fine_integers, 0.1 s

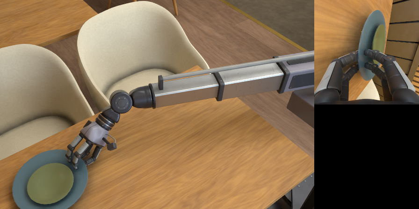R 349 1014 38, -11 82 -56, -7 55 83, 0, tips 19 -13 145, 18 1 143, -18 1 143, -18 -13 145. Camera -328 1168 972, 57 -40 -72, -58 -82 0
34922,101438,3825,1781,-27107,-14449,0,1854,-1269,14461,1842,73,14315,-1842,65,14322,-1842,-1288,14492

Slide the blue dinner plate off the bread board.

35167,99612,3858,1803,-27143,-14427,0,1848,801,13351,1842,-2664,12367,-1842,-2691,12364,-1842,1945,12574
